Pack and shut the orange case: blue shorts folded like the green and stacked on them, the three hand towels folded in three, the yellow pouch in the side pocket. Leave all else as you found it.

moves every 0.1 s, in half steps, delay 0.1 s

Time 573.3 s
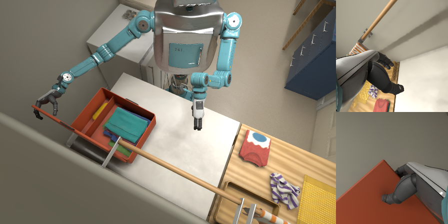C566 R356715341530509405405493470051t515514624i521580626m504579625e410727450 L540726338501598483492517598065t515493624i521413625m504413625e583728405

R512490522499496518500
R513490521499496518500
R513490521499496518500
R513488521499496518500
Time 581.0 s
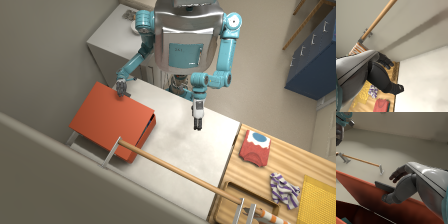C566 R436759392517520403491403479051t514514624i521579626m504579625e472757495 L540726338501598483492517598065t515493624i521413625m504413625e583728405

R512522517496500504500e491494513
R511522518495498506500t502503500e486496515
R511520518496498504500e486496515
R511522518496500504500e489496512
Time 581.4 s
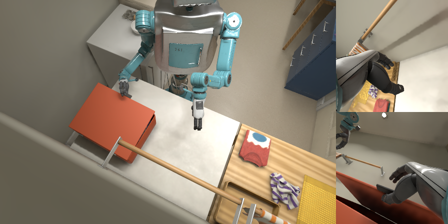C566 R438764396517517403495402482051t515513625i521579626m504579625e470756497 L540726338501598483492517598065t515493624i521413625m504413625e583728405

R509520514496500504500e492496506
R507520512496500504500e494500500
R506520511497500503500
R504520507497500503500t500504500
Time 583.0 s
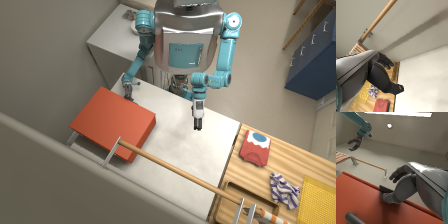C566 R441778400516512402504401488049t515516624i521579626m504579625e467758492 L540726338501598483492517598065t515493624i521413625m504413625e583728405

Rt500499500
hold
R502500510t500494500i500505500m500505500
R504498525t500489500i500511500m500511500
R507496539t500486500i500514500m500514500
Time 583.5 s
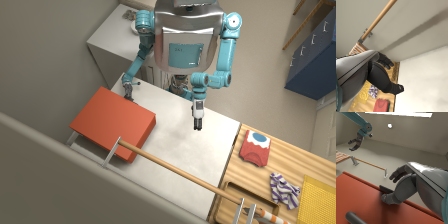C566 R441778402516513402504401488059t515510624i521584626m504584625e468758494 L540726338501598483492517598065t515493624i521413625m504413625e583728405

R507496545e501486537
R504492539t500494500e496484537
R503484532e500484533
R499476527e500484533
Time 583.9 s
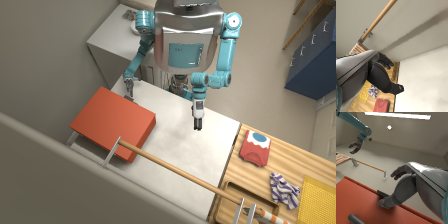C566 R442776410516513402504401488080t515500624i521594626m504594625e469754501 L540726338501598483492518598065t515493624i521413625m504413625e583728405

R499474527e498482534
R499474527e501484531
R499474527e501482531
R498470526e497480533
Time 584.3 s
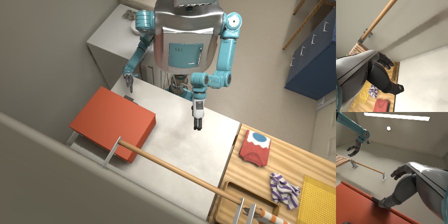C566 R442771416516513402504401488080t515499624i521594626m504594625e469751508 L540726338501598483492517598065t515493624i521413625m504413625e583728405

R498464520e498480531
R495458517
R493456516
R493456516e497478527
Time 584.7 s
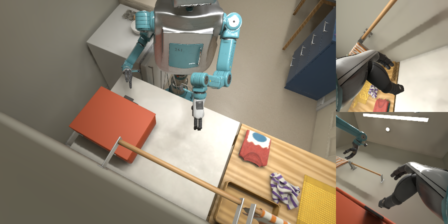C566 R441763420516513402504401488080t515499624i521594626m504594625e469746515 L540726338501598483492517598065t515493624i521413625m504413625e583728405

R493456516e491476530
R496466513e494480521
R497482506
hold
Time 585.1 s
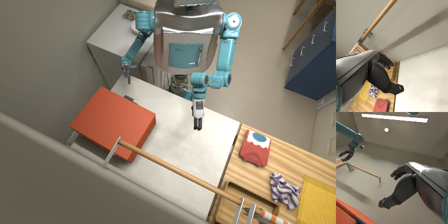C566 R440756422516513402504401488080t515499624i521594626m504594625e468742519 L540726338501598482492518598065t515493624i521413625m504413625e583728405

hold
hold
hold
hold
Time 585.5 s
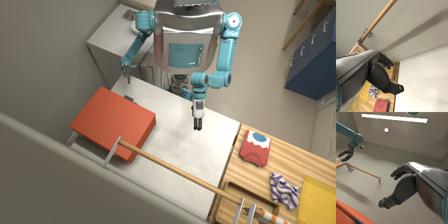C566 R440756422516512402504401488080t515499624i521594626m504594625e468743519 L540726338501598483492517598065t515493624i521413625m504413625e583728405

hold
hold
hold
hold
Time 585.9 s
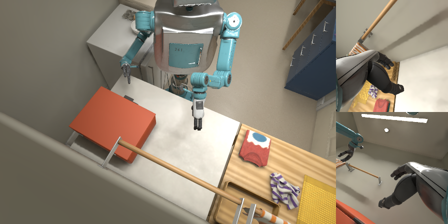C566 R440756422516512402504401488080t515499624i521594626m504594625e468743519 L540726338501598483492518598065t515493624i521413625m504413625e583728405

done
